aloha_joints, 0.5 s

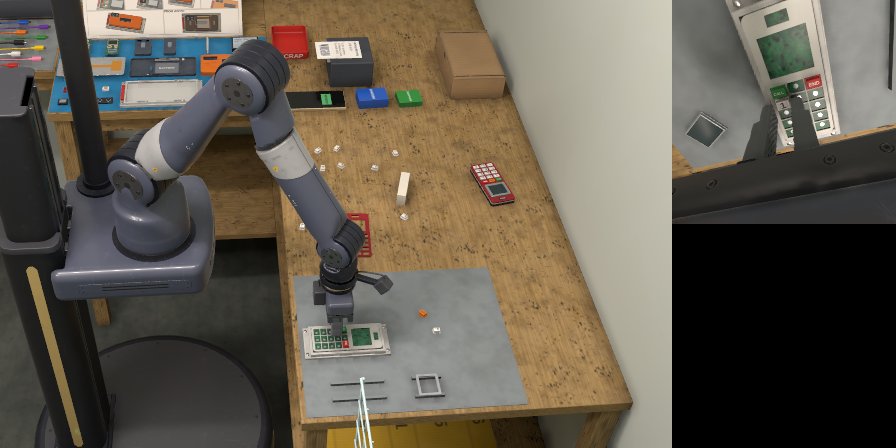R joints 32 44 100 1 35 -32, 403 -211 35, 0 0 -100, -1 -100 0, 17. Torso joints 535. Base. Camera 223 -1339 1410, 11 71 -70, 99 -11 4
[0.555, 0.774, 1.751, 0.009, 0.617, -0.555, 0.16, 0.535, 0.000, 0.000, 0.000]

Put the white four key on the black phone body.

[0.394, 0.637, 1.892, 0.008, 0.616, -0.357, 0.27, 0.535, 0.000, 0.000, 0.000]
